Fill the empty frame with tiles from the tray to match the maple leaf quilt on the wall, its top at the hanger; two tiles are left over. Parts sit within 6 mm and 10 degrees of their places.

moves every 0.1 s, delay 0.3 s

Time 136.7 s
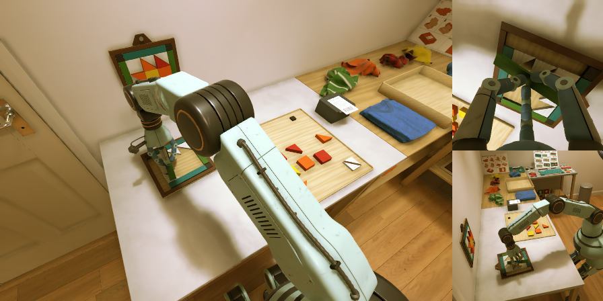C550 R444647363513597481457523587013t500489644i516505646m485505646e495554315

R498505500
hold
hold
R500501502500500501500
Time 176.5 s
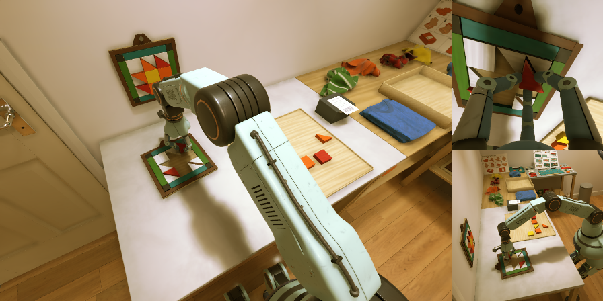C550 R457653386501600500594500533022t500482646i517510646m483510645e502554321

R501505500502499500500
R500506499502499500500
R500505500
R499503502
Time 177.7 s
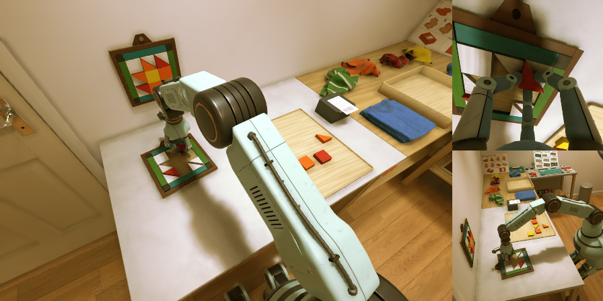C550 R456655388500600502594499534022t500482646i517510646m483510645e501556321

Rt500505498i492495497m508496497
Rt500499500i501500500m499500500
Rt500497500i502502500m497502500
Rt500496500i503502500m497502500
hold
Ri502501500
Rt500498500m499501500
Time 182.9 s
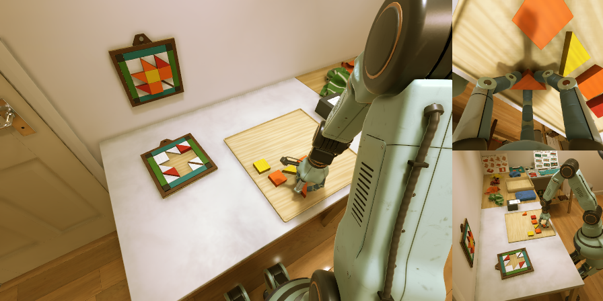C550 R568657342500600500573500568024t500480647i518510647m482510647e551519303

R499485500i472486482
R496477501500498499500
R479477506500491499500
R460483512500484500500
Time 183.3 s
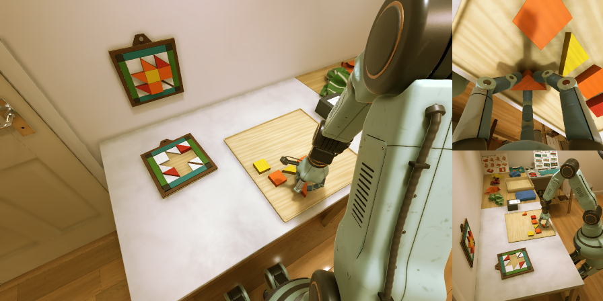C550 R568656342500600500573500568022t500481646i517509646m483510646e550518302

R446491516499479500500
R441498518499477500500
R439500518500475501500
R438501518500475501500
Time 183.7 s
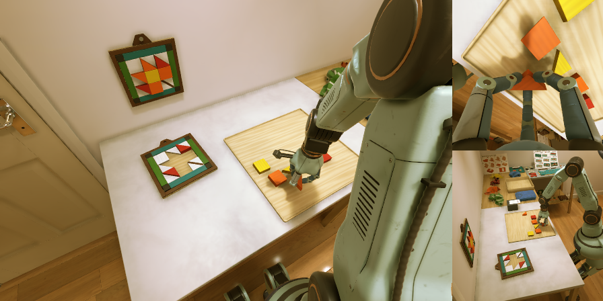C550 R559647345501600500564499577022t500481646i517509646m483510646e545514295

R437500518500475501500
R437500519500475501500
R439500519500476501500
R438501519500476501500
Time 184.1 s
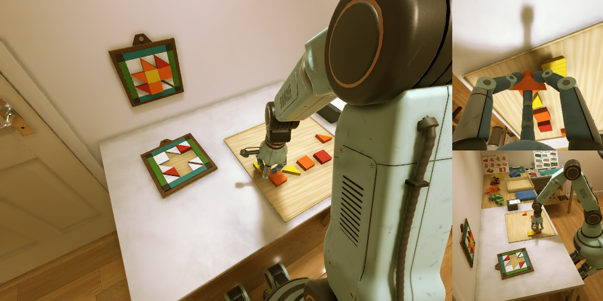C550 R533647353502600500533499594022t500481646i517509646m483510646e537516298

R437501519500475501500
R438501518500475501500
R439500518500475501500
R439500519500476501500
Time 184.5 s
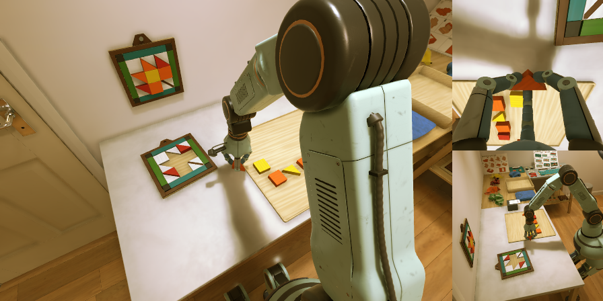C550 R506647361502600500497500600022t500481646i517509646m483510646e527522303

R439500519500476501500
R440501518500476501500t500521489i472487482
R440501518500476501500
R443502517500477501500
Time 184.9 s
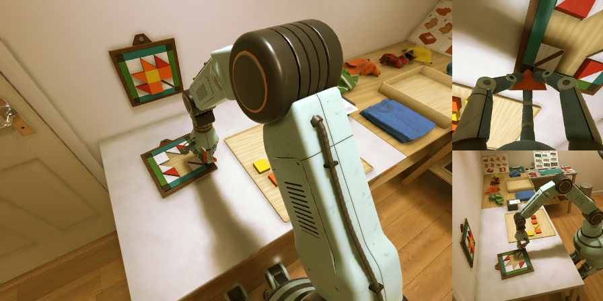C550 R480647370502600500461501592022t500481646i517509646m483510646e515532310

R459508512500483501500
R474513508501490501500
R489510504501496500500
hold
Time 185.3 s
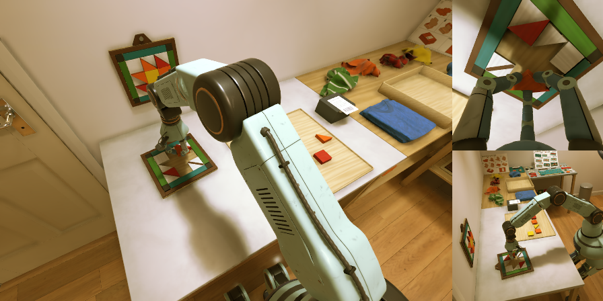C550 R455647378502600500431501573022t500481646i517509646m483510647e502547315

R499500500
R500500500500500501500
hold
hold
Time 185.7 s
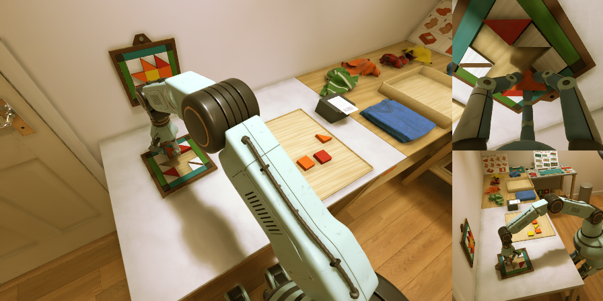C550 R448651380502600500425501566022t500481646i517509646m483510647e497554317

R500505499501499501500
R500510499502499501500
R500511499
R500508500
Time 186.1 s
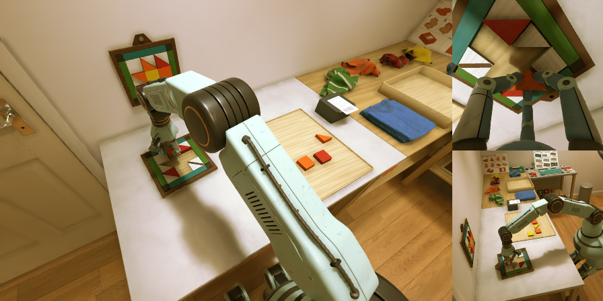C550 R447651380501600500424501566022t500481646i517509646m483510647e497554317

R498504501
R497501502
R496500503
R497500503i471488482
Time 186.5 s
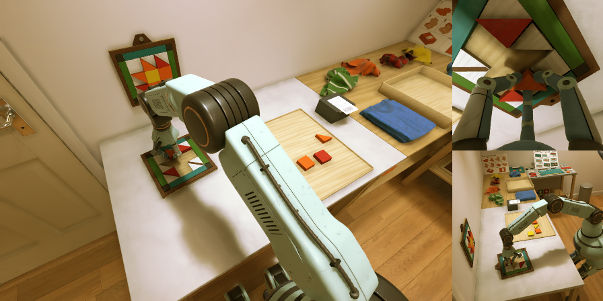C550 R447655379500600502424499565022t500481646i517509646m483510647e497554318

R497500501
hold
R499500499
hold
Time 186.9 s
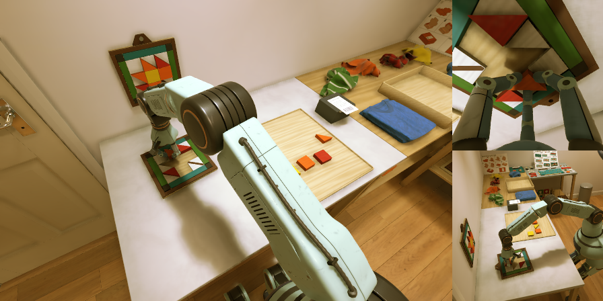C550 R446655381500600502424499565022t500481646i517509646m483510647e496556318

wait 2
Rt500511495i485493492m516490491
Rt500499500i499500500m501500500
Rt500498500i502501500m498501500
Rt500496500i503502500m497502500
Rt500496500i503502500m497502500
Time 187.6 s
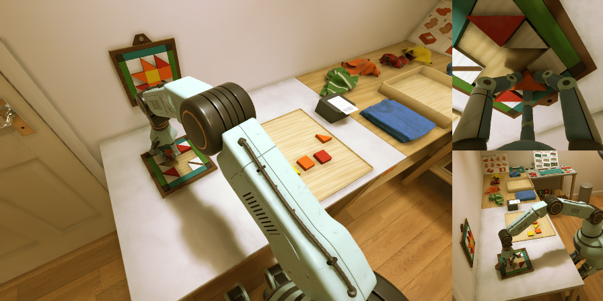C550 R445655380500600502424499565023t500481646i517510646m482510647e496557318

Rm498501500
Ri502501500m498501500
Rt500499500
Rt500499500i501501500
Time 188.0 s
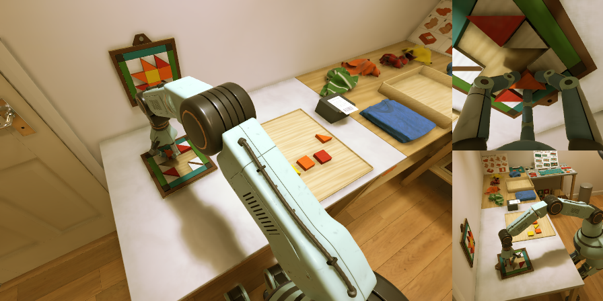C550 R445655380500600502424499565030t500477646i520511646m479512647e496557318

hold
Ri501500500
Rt500499500i501500500
hold
R501493500
R503480501500501500500
R517476503500507500500
R540483506500516500500
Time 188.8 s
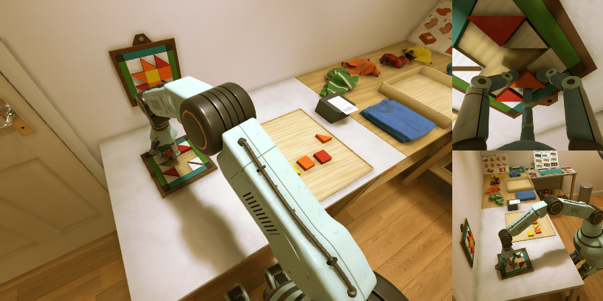C550 R445655380500600502424499565035t500474646i522513646m477513647e496557318

R559491509500523500500
R565497509499525500500
R566500509499526500500
R566500510499526500500
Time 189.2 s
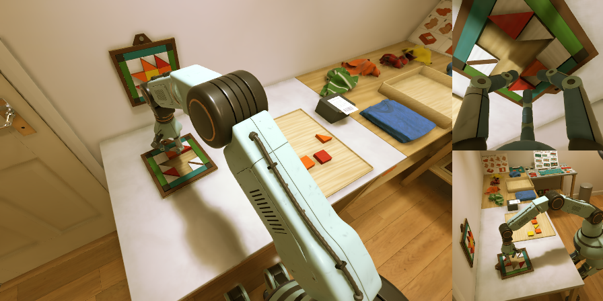C550 R454647382500600502432499573036t500474646i522513646m477513647e502549317

R567500510500527500500
R566500510500526500500
R565500509500526500500
R566500510499526499500
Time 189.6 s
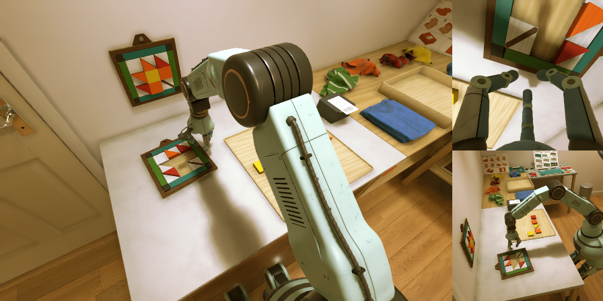C550 R482647386500600501465499594036t500474646i522513646m477513647e515539317

R565500510499526499500
R566500510500526499500
R567500510500526500500
R566500510500526500500
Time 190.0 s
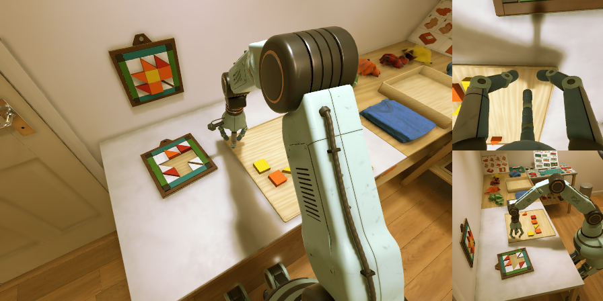C550 R511647389500600501504499600036t500474646i522513646m477513647e528535319

R567500510500527499500
R565500509500526499500
R567500510500526500500
R566500510500526500500
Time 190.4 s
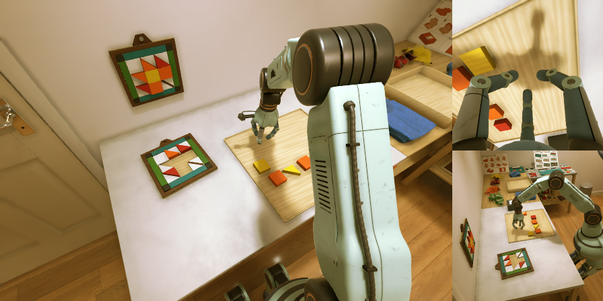C550 R540647393500600501542500591036t500474646i522513646m477513647e540535321

R566501510500526499500
R566500510500526499500
R565501510500526499500
R564504509500525499500
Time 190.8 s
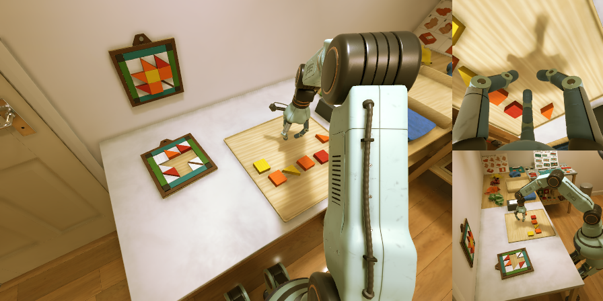C550 R569647397499600500574500567036t500474646i522513646m477513647e553538324

R551511507500520500500
R530520505500512500500
R513521503501505499500
R503511501501501499500
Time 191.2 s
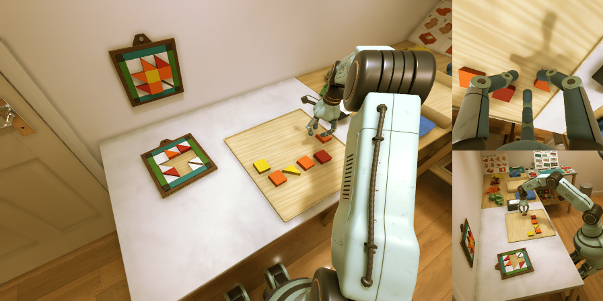C550 R597647401500600500594500534036t500474646i522513646m477513647e567547328

hold
hold
hold
R501506500
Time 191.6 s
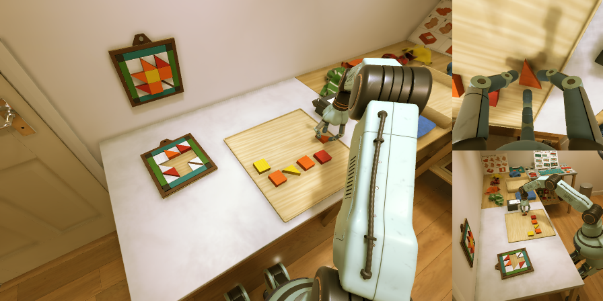C550 R606654402500600500597500523036t500474646i522513646m477513647e572554331

R502511499
R502509499
hold
hold
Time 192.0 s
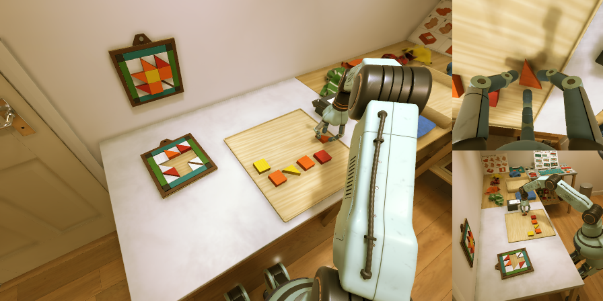C550 R606655402500600500597500523036t500474646i522513646m477513647e572554331

hold
R500500500500501499500t500504500i496498500m505497499
hold
Rt500504500i496498500m505497499
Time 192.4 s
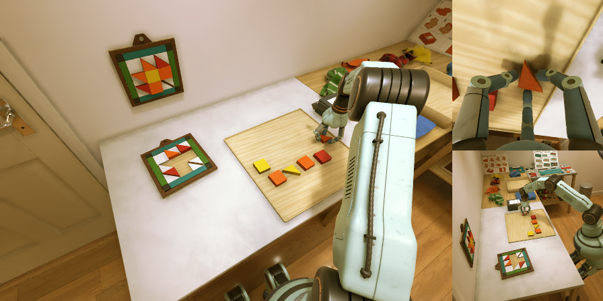C550 R606657402500600500597500523036t500474646i522513646m477513647e573555331

Rt500504500i496498500m504498500
Rt500504500i496498500m501500500
Rt500504499i494497498m506497498
Rt500512494i484490491m517491491
R501500500t500520489i474485482m526485482
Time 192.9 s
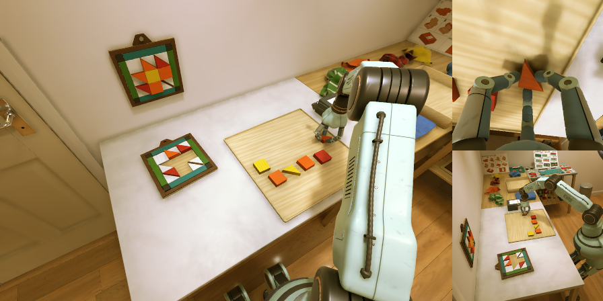C550 R606657402501600500597499522026t500479647i519511647m482510647e573555331

R500498500t500521488i472484480m527484481
R500494500
R499484500500499500500i473484481m526486482
R495475499500496500500
R476476494500486500500
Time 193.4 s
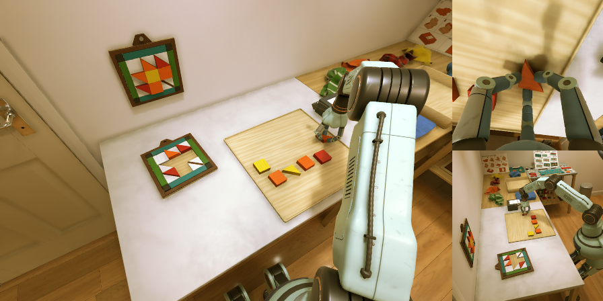C550 R606657402501600500597499522022t500481646i517510646m483509645e573555331

R454484490500474500500
R439491488500466500500
R435497487499463500500
R435500487499462500500
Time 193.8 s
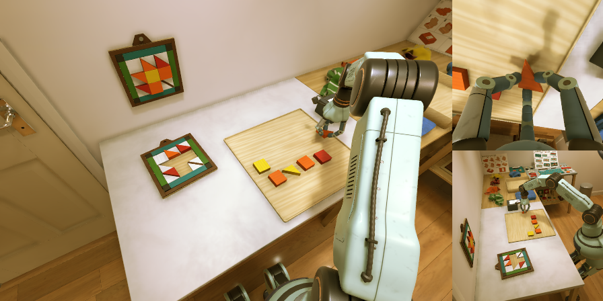C550 R602649401501600501595499531022t500481645i517510646m483509645e569548328

R433501486499461500500
R435500486499462500500m527487483
R433500486499461501500
R434500487499462501500
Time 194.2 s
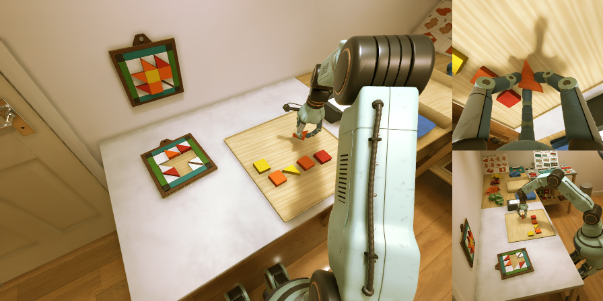C550 R575647396501600501565498576022t500481645i517510646m483509645e555538323

R435500487499462500500
R435500487500462500500
R433500486500462501500
R435499487499463501500
